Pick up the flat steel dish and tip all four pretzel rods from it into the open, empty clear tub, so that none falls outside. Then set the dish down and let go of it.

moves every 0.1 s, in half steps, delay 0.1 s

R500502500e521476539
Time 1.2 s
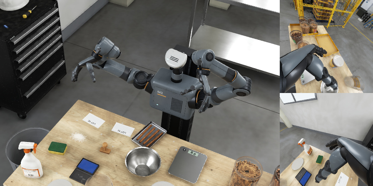C543 R441833627514564425404527506096t517487622i529606623m506607625r482607621e451870714 L575808563434564460428461557096t517513622i529394623m506393625r482393621e650831619

R789450311489426503500e676340468 L526490513499500504500
R754496272e658346452 L503498497
Re593396437 L498506484
R589512411e506476459 L507506484
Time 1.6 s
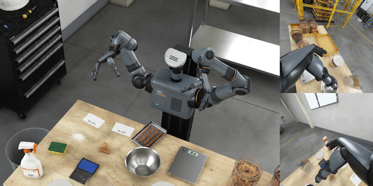C543 R479819611520564426402511482096t517487622i529606623m506607625r482607621e483839729 L575807566434563460428462558096t517513622i529394623m506393625r482393621e650831619

R506498500
Re477512501
R485492519 L489488514
R497486500e486494498 L501486496e500486500
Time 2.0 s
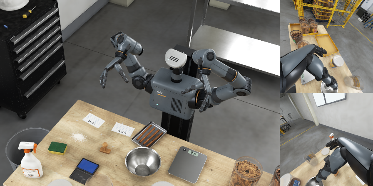C543 R482819608524563426403512478096t517487622i529606623m506607625r482607621e483836723 L575807566434563460428461558096t517513622i529394623m506393625r482393621e651831619

R507476490e489480497 L510482487e501474499
R505468494e493468499 L505470494e503466500
R499460504e497462497 L499458504e500460500
R495450509e500456497 L496448507e496456502
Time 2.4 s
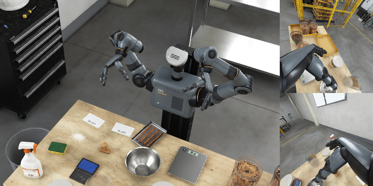C543 R483813606524564427403511478096t517487622i529606623m506607625r482607621e481832723 L576802564433563461429461558096t517513622i529394623m506393625r482393621e650826619

R497446503e504454496 L499446504e493454502
R503454497e503456497 L501454499e496456502
R504460496e500460500 L503460497e500460500
R501460499e500460500 L501460499e501460499
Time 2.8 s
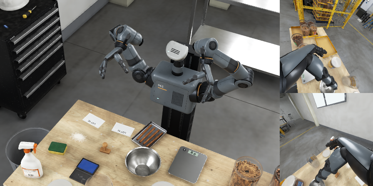C543 R483803607524564427403512478096t517487622i529606623m506607625r482607621e482823722 L576791564434563461428461558096t517513622i529394623m506393625r482393621e649816619

R499458501e500458500 L499458501e500460500
R497460503e499460499 L499460501e503460500
R499458501e499460499 L500458500e500460500
R501460499e500460500 L501460499e500460500
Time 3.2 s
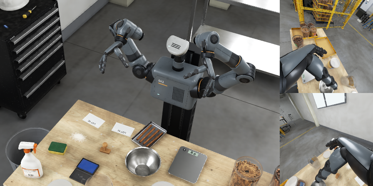C543 R483794607524564427403512478096t517487622i529606623m506607625r482607621e482814722 L576782565433563461428461558096t517513622i529394623m506393625r482393621e649807619

R501462499e500460500 L501462499e503460500
R500460500e500458500 L500460500e500460500
R499458501e500460500 L499460501e500460500
R500462500e500460500 L499462501e500460500
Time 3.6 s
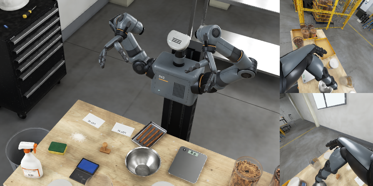C543 R483785607524564427403511478096t517487622i529606623m506607625r482607621e482805722 L576773564433563461429461558096t517513622i529394623m506393625r482393621e649799619

R500460500e500460500 L500460500e500460500
R500460500e499460501 L500460500e501460499
R500458500e500458500 L500458500e500458500
R500458500e500458500 L501458501e500458500
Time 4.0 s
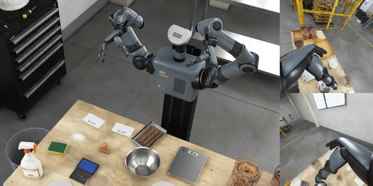C543 R483776607524564427403512478096t517487622i529606623m506607625r482607621e482797722 L576764564433563461429461558096t517513622i529394623m506393625r482393621e649790619

R500460500e499460499 L501460501e501460501
R500460500e500460500 L500460500e500460500
R500460500e500460500 L500460500e500460500
R500460500e499460501 L500460500e500460500
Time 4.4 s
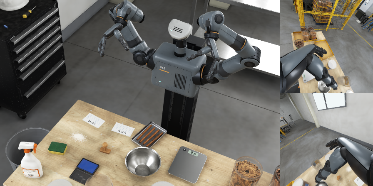C543 R483767607524564427403511478096t517487622i529606623m506607625r482607621e482788722 L576755565433563461429461558096t517513622i529394623m506393625r482393621e650781619

R500460500e499460501 L500460500e500460500
R500462500e499460501 L500462500e501460499
R501470501e494464503 L500470500e507464498
R501478501e494474503 L500478500e507472498
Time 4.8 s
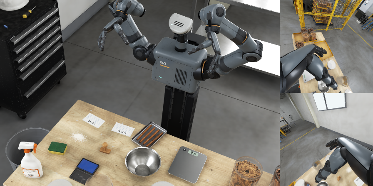C543 R483759607524563426403511479096t517487622i529606623m506607625r482607621e481779722 L576747564433563461428461558096t517513622i529394623m506393625r482393621e650772619

R500488500e499486501 L500488500e503486500
hold
hold
hold
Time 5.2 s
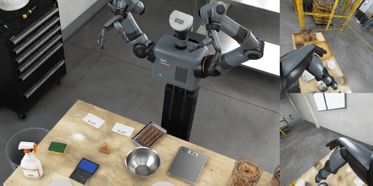C543 R483757607524563426403511479096t517487622i529606623m506607625r482607621e481775723 L576745564433563461428461558096t517513622i529394623m506393625r482393621e651769619

hold
hold
R489514497501492499500t500505501i499495501m500494500r501494500
R479530494503484497500t500511502i499489501m500489500r501489500
R466544490504478498500i499488501m500488500r501488500
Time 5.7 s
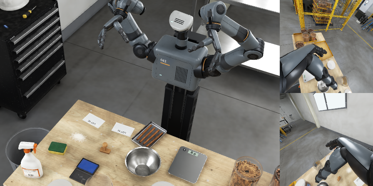C543 R482758607526564427404512476096t517488622i529605624m506606625r482605621e480776723 L576745564433563461429461558096t517513622i529394623m506393625r482393621e651769619

R459556488504474498500t500512500i499488500m500488500r501488500
R456570486503468500500t500511500i499488500m500488500r501488500
R457582487500464500500t500511500i499489500m500488500r501488500
R461588488500462500500t500512500i499488500m500488500r501488500
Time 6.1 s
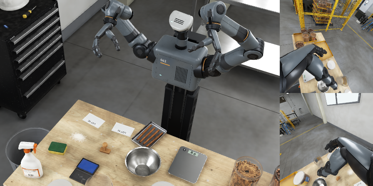C543 R475770604540565436410514458070t517503624i527588625m506590625r484589621e470785724 L576745564433563461429461558096t517513622i529394623m506393625r482393621e651769619

R467592488497462500500t500512500i499488500m500488500r501488500
R471596489493462502500t500510500i499488500m500488500r501488500
R477602492492464503500t500509500i499488500m500488500r501488500
R484604493492464503500t500509500i499488500m500488500r501488500
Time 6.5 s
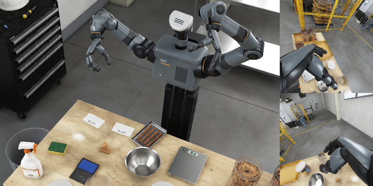C543 R468790602556564448426512434041t517517624i526573625m506575625r485574621e459800725 L576745564433563461429461558096t517513622i529394623m506393625r482393621e651769619

R491606495489464503500t500510500i499494500m500495500r500495500
R497606497485464505500t500510500i500495500m500494500r500495500e482570510
R503608500483466506500t500504499i500496499m500498499e488570513
R510610504482468508500t501513496i499490497m500493498e490576510
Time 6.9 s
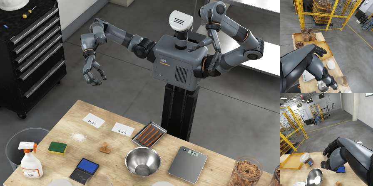C543 R465813601567562460446503416020t517528624i525563625m506565625r486564621e453816727 L575745564433563461428461558096t517513622i529394623m506393625r482393621e651769619

R517610505479468508500t500501500i500499500m500499500
R524608506478470509500t500509498i500497499m500498500
R531606510476472511500t499496502i500505501m500502501
R536604515475474512500t499498501e516598509
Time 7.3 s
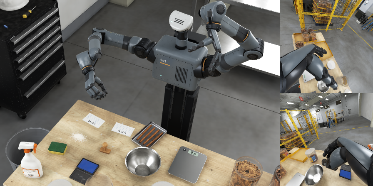C543 R469836603572561467468487406009t517534622i525558624m506561624r486562621e452835728 L576745564433563461428461558096t517513622i529394623m506393625r482393621e650769619

R542602517475474512500e524594512
R547596523474476513500e533592512
R550592525472478515500t500499500e541588514
R553590528472478515500e549582518
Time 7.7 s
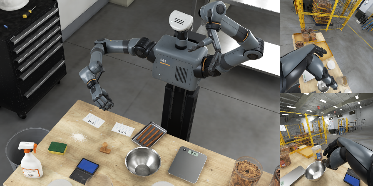C543 R477858606573561469488466407013t517533623i525561624m506562624r486562621e457856731 L576745564433563461428461558096t517513622i529394623m506393625r482393621e651768619

R556586531471480516500e553574520
R559582534469482518500e557566524
R559578537471482519500e560556524
R559574539471484519500e562546525
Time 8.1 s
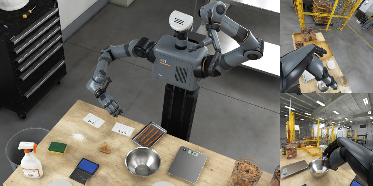C543 R489878613570562466506446416013t517532623i525561624m506562624r486562621e469872736 L576745564433563461428461558096t517513622i529394623m506393625r482393621e650769619

R559572542472484521500e563538527
R556572545472484521500e562530528
R557572548474484522500
R555574549474484522500
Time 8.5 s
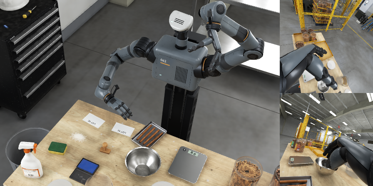C543 R501894622565564460525432431014t517532623i525561624m506562624r486562621e483881742 L576745564433563461428461558096t517513622i529394623m506393625r482393621e650769619

R551572551475484523500
R544566547478486520500
R537558543484486517500
R528548535486488515500
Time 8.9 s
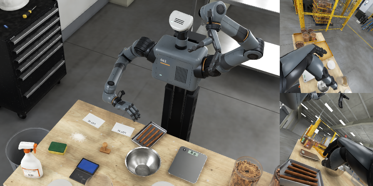C543 R512909632560566454543426449014t517532623i525561624m506562624r486562621e495884748 L576745564433563461428461558096t517513622i529394623m506393625r482393621e650769619

R519536526490492510500
R509520514496496504500
hold
hold
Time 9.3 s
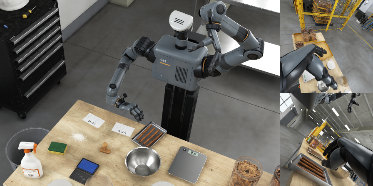C543 R516917638557567452551425457014t517532623i525561624m506562624r486562621e499884750 L576745564433563461428461558096t517513622i529394623m506393625r482393621e650769619

hold
R505512491503500503500
R511526486504498507500
R514536483509498511500
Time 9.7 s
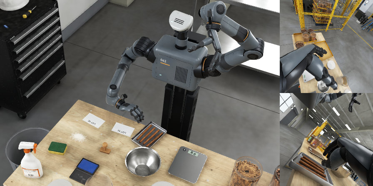C543 R517919637557568454552427456014t517532623i525561624m506562624r486562621e499884750 L576745565433563461428461558096t517513622i529394623m506393625r482393621e651769619

R514542483512498514500
R511544486510498515500
R508542491509500514500e481500488
R504538496506500508500
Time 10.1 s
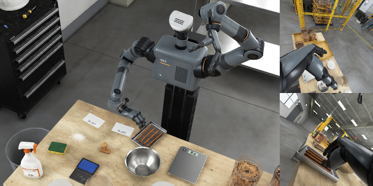C543 R519929634550577460560436452014t517532623i525561624m506562624r486562621e496886746 L576745564433563461428461558096t517513622i529394623m506393625r482393621e651769619

R504534498504500504500
R501530499
R500524500
R500518500
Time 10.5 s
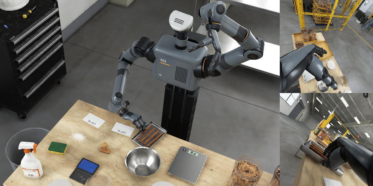C543 R520936633548579462562439451014t516532623i525561624m506562624r486562621e494887744 L576745564433563461428461558096t517513622i529394623m506393625r482393621e651769619

R501512501
R501508501
Rt500498501
hold
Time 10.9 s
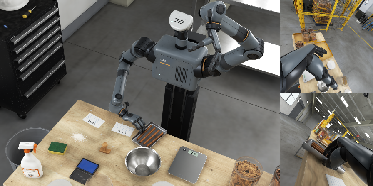C543 R519938633548579462562439451010t516535623i525561624m506562624r486562621e495887743 L575745565433563461428461558096t517513622i529394623m506393625r482393621e651769619

Rt500496501
Ri500498500m500497500r500496500
R501506499t500496501i500496500m500495500r501494500
R501508499m500495500
R503510500t500496501i500496500m500495500r501494500
R503510500i500496500m500495500r500499499
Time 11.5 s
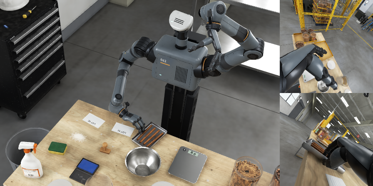C543 R519938633548579462562439451006t517536622i525558624m506558625r487557622e495887743 L576745565433563461428461558096t517513622i529394623m506393625r482393621e651769619

R503510500i500496500m500495500r500499499
Rt500501500i500497499m500498499r500497499
R503502500t502514496i499490496m500495497r500496498
R503492500501498501500t503526488i499484492m500491494r500494498
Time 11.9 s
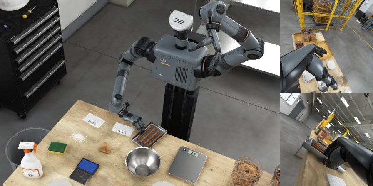C543 R519939633548579462562439451002t517538622i524556625m506555625r487557622e495888743 L576745565433563461428461558096t517513622i529394623m506393625r482393621e651769619

R501482499504498504500t504529485i499482491m500490494r501493497
R497474500504498507500t504530485i498480491m500489495r500495498
R497472503506496508500t504528486m500489495
R497472503509494511500t504526487i498479490
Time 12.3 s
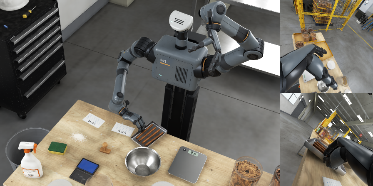C543 R519935634545582465565443450000t517542621i524556625m506554625r487554620e493886744 L576745564433563461428461558096t517513622i529394623m506393625r482393621e651769619

R499470501507494513500i498478489m500489494
R496468499509492514500
R490462499510490515500
R486454498510488515500
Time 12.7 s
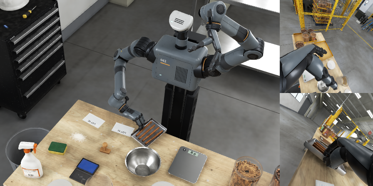C543 R518929634538589474573454450000t517541621i524556625m506554625r487554620e486883743 L576745564433563461429461558096t517513622i529394623m506393625r482393621e651769619

R476442491506488511500
R464432480503488506500
R457428464500488503500
R453430450496488504500
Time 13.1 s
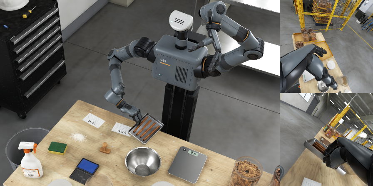C543 R512916631532593481581463455000t517541621i524556625m506554625r487554620e477879738 L576745565433563461429461558096t517513622i529394623m506393625r482393621e651769619

R449434438495490509500
R450436431492490512500
R451438424489490514500
R455442422488492516500
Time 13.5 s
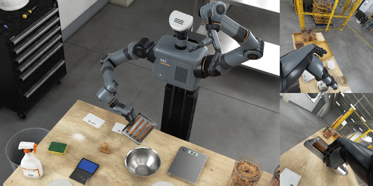C543 R501902617527594480587467463000t517541621i524556625m506554625r487554621e467878723 L575745564433563461428461558096t517513622i529394623m506393625r482393621e651769619

R455446419486494517500
R455448419485494519500
R457450418484494520500
R459452415482494522500
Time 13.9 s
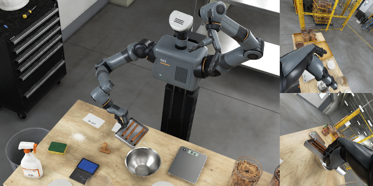C543 R491890600515595472593476471000t517541621i524555625m506554625r487554621e460875704 L576745564433563460428461558096t517513622i529394623m506393625r482393621e651769619

R459452415482496525500m500488493r500497499
R462452415482496525500
R464454413485496527500
R462456412487498532500
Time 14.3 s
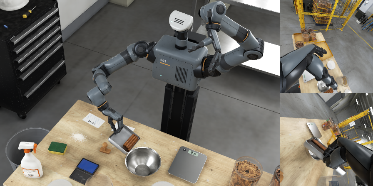C543 R482880580500592461597490477000t517541621i524555625m506554625r487555621e457869686 L575745564433563460428461558096t517513622i529394623m506393625r482393621e651769619

R464456410492500534500
R465458409494502536500
R466458408495504537500
R468458409498504537500
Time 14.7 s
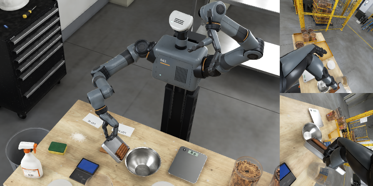C543 R473871560477587457596514477000t517541621i524555624m506554625r487555621e458858668 L575745564434563460428461558096t517513622i529394623m506393625r482393621e651769619

R468458409498506537500
R466460408495506537500
R466462408490506537500
R468464409485504536500
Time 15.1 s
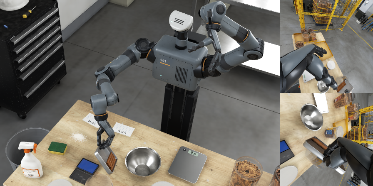C543 R464862540453577457588538473000t517541621i524555624m506554625r487555621e465844649 L576745564433563460428461558096t517513622i529394623m506393625r482393621e651769619

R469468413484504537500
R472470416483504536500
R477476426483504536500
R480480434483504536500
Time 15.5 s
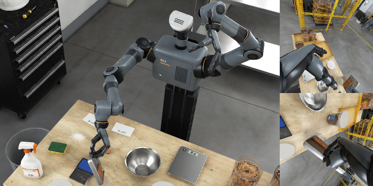C543 R457854521434558452575556465000t517541621i524554624m506554625r487555621e478833636 L575745564433563460428461558096t517513622i529394623m506393625r482393621e651769619

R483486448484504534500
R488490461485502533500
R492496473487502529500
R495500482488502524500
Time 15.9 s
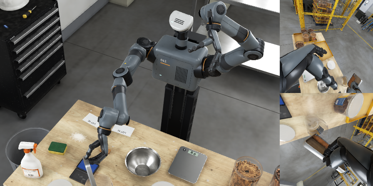C543 R453851511421535449558569457000t517541621i524554624m506554625r487555621e491829629 L576745564433563461428461558096t517513622i529394623m506393625r482393621e651769619

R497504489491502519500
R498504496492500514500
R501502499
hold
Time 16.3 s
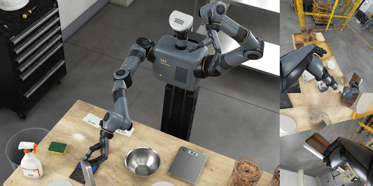C543 R453851509417522449549573452000t517541621i524554624m506554625r487555621e491832629 L576745564433563461428461558096t517513622i529394623m506393625r482393621e651769619

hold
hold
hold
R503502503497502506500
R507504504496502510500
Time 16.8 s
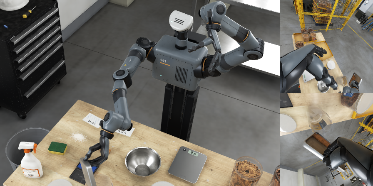C543 R453851509417522448549573452000t517541621i524553624m506554625r487555621e490833629 L576745564433563461428461558096t517513622i529394623m506393625r482393621e651769619

R511508505495504511500
R516508507495504514500
R521512506495504517500
R523514505492506520500
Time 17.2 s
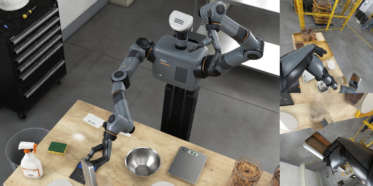C543 R455852510414513450541575449000t517540621i524553624m506554625r487555621e488837631 L575745564433563461428461558096t517513622i529394623m506393625r482393621e651769619

R521518506491506521500
R520516508491504521500
R520514508489504520500
R519508507489504520500
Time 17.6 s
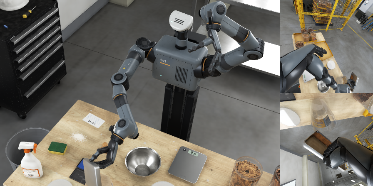C543 R459855511412497454527578443000t517540621i524553624m506554624r487555621e487842632 L576745564433563461428461558096t517513622i529394623m506393625r482393621e651769619

R520508508489502520500
R519506509491502519500
R517506508492504517500
R517508508492502517500
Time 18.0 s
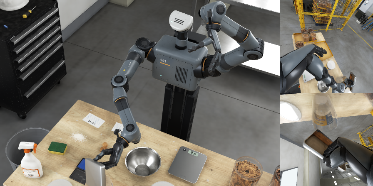C543 R463857513412481456515576437000t516540621i524553624m506553624r487555621e487846633 L576745564433563461428461558096t517513622i529394623m506393625r482393621e651769619

R517508508492500517500
R516508507492500514500e501504499
R516506507495500511500
R513506507496500510500i499482491m500487493r500498500
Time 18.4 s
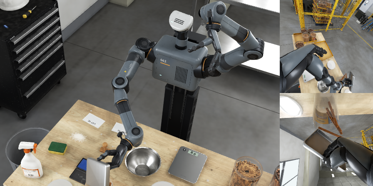C543 R467858514415468459505574433000t516540622i524553624m506553624r487555621e488848633 L576745564433563461428461558096t517513622i529394623m506393625r482393621e651769619

R511506505495500509500
R509504505496500507500
R504502504t505528486r500496499
hold
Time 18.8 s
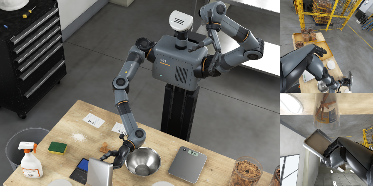C543 R469860515417462460500572431000t516540622i524553624m506553624r487555622e488849633 L576745564433563461428461558096t517513622i529394623m506393625r482393621e651769619

hold
hold
R500486503503500494500
R500474503507498487500
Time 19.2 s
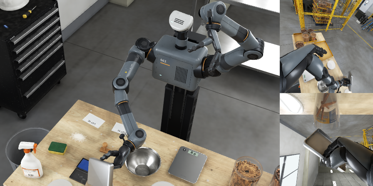C543 R469860515417461460500572431000t517540622i524553624m506553624r487554622e488849633 L576745564433563461428461558096t517513622i529394623m506393625r482393621e651769619

R500464508508498480500
R500460517509498476500
R504460528513496471500
R502462538516496468500
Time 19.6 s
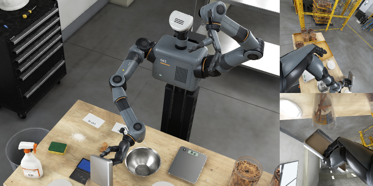C543 R470854517413476456511576436000t517540622i524553624m506553624r487554622e483845635 L576745564433563461429461558096t517513622i529394623m506393625r482393621e651769619

R503466547516496466500
R504474554516498466500
R506482561516498466500
R506488569516496466500
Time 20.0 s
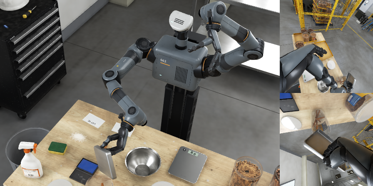C543 R471848527412503452532578446000t517540622i524553624m506553624r487554622e474842640 L576745564433563461429461558096t517513622i529394623m506393625r482393621e651769619

R508494573516496466500
R508502576517498464500
R508508579517498464500
R509512580517498464500
